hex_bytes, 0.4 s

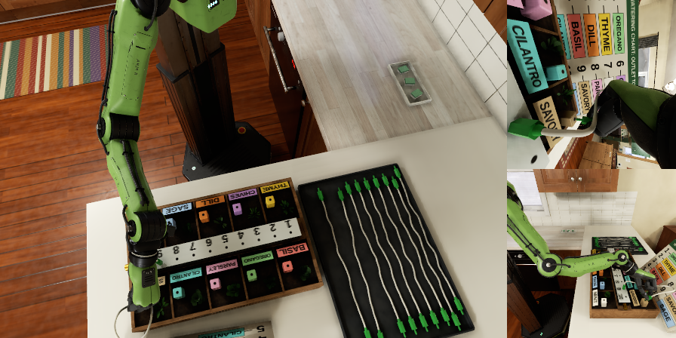R -318 881 52, -60 72 -35, 48 -2 -88, 1, tips 11 34 124, 17 57 126, 7 45 63, -10 43 56. Base. Camera 1934, -2 90 43, 100 2 0

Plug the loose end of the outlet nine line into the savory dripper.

83A7F98277E98067E9FF8800800800800800800800800800800800800800800800
